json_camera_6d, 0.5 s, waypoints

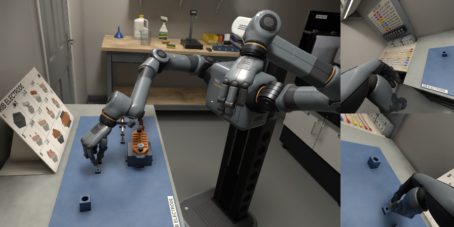R -265 167 914, -8 89 45, -74 25 -62, 0, tips 16 39 124, 24 55 126, 6 44 69, -13 41 62. L 155 -16 669, -8 89 45, 51 -35 78, 35, tips 17 -21 124, 26 -72 125, 6 -72 124, -13 -40 67. Base. Camera 650, 9 -89 -45
{"right": {"position": [-0.265, 0.167, 0.914], "rotation": [0.665, 0.386, -0.639, -0.742, 0.248, -0.622], "gripper": 0.000, "thumb": [0.016, 0.039, 0.124], "index": [0.024, 0.055, 0.126], "middle": [0.006, 0.044, 0.069], "ring": [-0.013, 0.041, 0.062]}, "left": {"position": [0.155, -0.016, 0.669], "rotation": [-0.854, -0.295, 0.430, 0.515, -0.354, 0.781], "gripper": 0.035, "thumb": [0.017, -0.021, 0.124], "index": [0.026, -0.072, 0.125], "middle": [0.006, -0.072, 0.124], "ring": [-0.013, -0.040, 0.067]}, "base": [0.000, 0.000, 0.000]}

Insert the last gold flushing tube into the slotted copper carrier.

{"right": {"position": [-0.219, 0.104, 0.921], "rotation": [0.658, 0.390, -0.644, -0.749, 0.248, -0.615], "gripper": 0.000, "thumb": [0.017, 0.044, 0.122], "index": [0.024, 0.050, 0.124], "middle": [0.006, 0.044, 0.070], "ring": [-0.013, 0.040, 0.063]}, "left": {"position": [0.155, -0.016, 0.668], "rotation": [-0.854, -0.295, 0.429, 0.515, -0.353, 0.781], "gripper": 0.034, "thumb": [0.017, -0.021, 0.123], "index": [0.026, -0.072, 0.125], "middle": [0.006, -0.072, 0.124], "ring": [-0.013, -0.040, 0.067]}, "base": [0.000, 0.000, 0.000]}
